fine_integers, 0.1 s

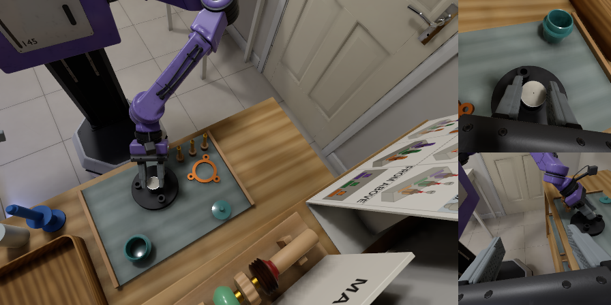R 352 -170 263, 1 92 -40, 100 1 5, 94. L 580 70 83, 66 -31 -69, -43 -91 0, 36. Camera 822 87 781, -29 29 -91, 49 86 12
35211,-17009,26316,-14828,-15489,-10283,9400,57969,7048,8340,26705,-5963,11538,3639

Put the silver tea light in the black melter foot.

35211,-16992,26329,-14834,-15487,-10287,9400,57797,6923,8173,26700,-5989,11545,2800
